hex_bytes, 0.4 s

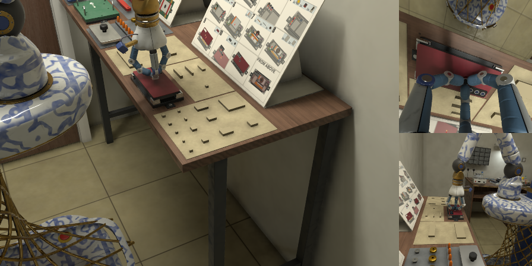R -135 601 1069, 1 100 -1, -29 1 96, 9, tips 0 -12 132, 11 6 132, -11 6 132. Base. Camera 1436, -1 60 80, 100 2 0

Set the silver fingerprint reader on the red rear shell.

80980681E800800800FFF800800800800800800800800800800800800
